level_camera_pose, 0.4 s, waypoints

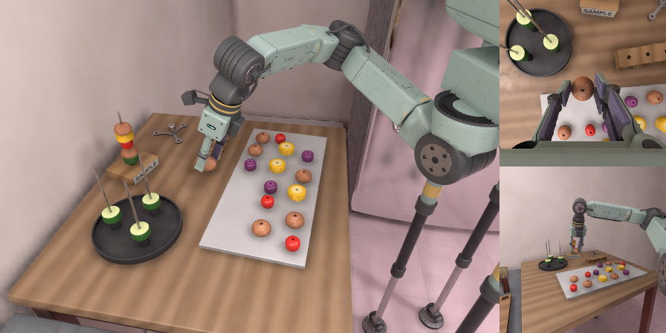R -107 471 633, -34 93 12, 34 0 94, 40. Base. Camera 613, -1 62 78, 100 2 0
R473618408466593512534500594040 B500500500

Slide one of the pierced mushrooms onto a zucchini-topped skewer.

R440597399465593513534500594039
